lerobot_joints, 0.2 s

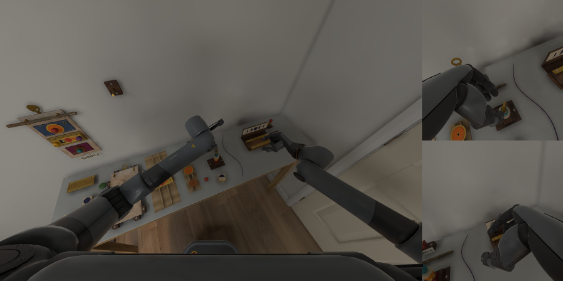R joints -7 65 -23 116 34 -18 80, 549 -261 199, 26 68 -68, 95 -29 7, 21, tips 16 20 123, 26 72 125, 6 44 75, -13 40 66. L joints 31 21 -45 100 19 -81 87, 572 -10 172, -11 -43 -90, -90 -35 28, 30, tips 17 -22 124, 25 -68 125, 6 -69 125, -13 -40 67. Torso joints 758. Base. Head 0 50. Camera 127 0 729, 64 0 -77, 0 -100 0
{"right_j1.pos": -6.6, "right_j2.pos": 65.4, "right_j3.pos": -23.5, "right_j4.pos": 115.9, "right_j5.pos": 33.8, "right_j6.pos": -17.8, "right_j7.pos": 79.9, "right_grip.pos": 22, "right_thumb_x.pos": 16.3, "right_thumb_y.pos": 20.5, "right_thumb_z.pos": 123.2, "right_index_x.pos": 25.8, "right_index_y.pos": 71.7, "right_index_z.pos": 124.8, "right_middle_x.pos": 5.6, "right_middle_y.pos": 44.1, "right_middle_z.pos": 74.7, "right_ring_x.pos": -13.1, "right_ring_y.pos": 40.2, "right_ring_z.pos": 66.4, "left_j1.pos": 30.6, "left_j2.pos": 20.6, "left_j3.pos": -45.4, "left_j4.pos": 99.8, "left_j5.pos": 19.2, "left_j6.pos": -81.4, "left_j7.pos": 87.0, "left_grip.pos": 31, "left_thumb_x.pos": 17.0, "left_thumb_y.pos": -22.0, "left_thumb_z.pos": 123.8, "left_index_x.pos": 25.4, "left_index_y.pos": -67.5, "left_index_z.pos": 124.8, "left_middle_x.pos": 5.6, "left_middle_y.pos": -68.5, "left_middle_z.pos": 124.6, "left_ring_x.pos": -13.1, "left_ring_y.pos": -40.3, "left_ring_z.pos": 66.8, "t1.pos": 758.4, "forward.pos": 0.0, "left.pos": 0.0, "turn_left.pos": 0.0, "pan.pos": 0.0, "tilt.pos": 49.9}

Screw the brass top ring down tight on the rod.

{"right_j1.pos": -6.6, "right_j2.pos": 65.4, "right_j3.pos": -23.5, "right_j4.pos": 115.9, "right_j5.pos": 33.8, "right_j6.pos": -17.8, "right_j7.pos": 79.9, "right_grip.pos": 22, "right_thumb_x.pos": 16.3, "right_thumb_y.pos": 20.4, "right_thumb_z.pos": 123.3, "right_index_x.pos": 25.9, "right_index_y.pos": 71.8, "right_index_z.pos": 124.8, "right_middle_x.pos": 5.6, "right_middle_y.pos": 43.9, "right_middle_z.pos": 74.2, "right_ring_x.pos": -13.2, "right_ring_y.pos": 40.2, "right_ring_z.pos": 66.6, "left_j1.pos": 33.3, "left_j2.pos": 16.6, "left_j3.pos": -46.8, "left_j4.pos": 96.4, "left_j5.pos": 16.1, "left_j6.pos": -89.9, "left_j7.pos": 93.8, "left_grip.pos": 25, "left_thumb_x.pos": 17.0, "left_thumb_y.pos": -23.0, "left_thumb_z.pos": 123.8, "left_index_x.pos": 24.7, "left_index_y.pos": -65.2, "left_index_z.pos": 124.8, "left_middle_x.pos": 5.6, "left_middle_y.pos": -65.9, "left_middle_z.pos": 124.6, "left_ring_x.pos": -13.1, "left_ring_y.pos": -40.3, "left_ring_z.pos": 66.9, "t1.pos": 758.4, "forward.pos": 0.0, "left.pos": 0.0, "turn_left.pos": 0.0, "pan.pos": 0.1, "tilt.pos": 49.8}
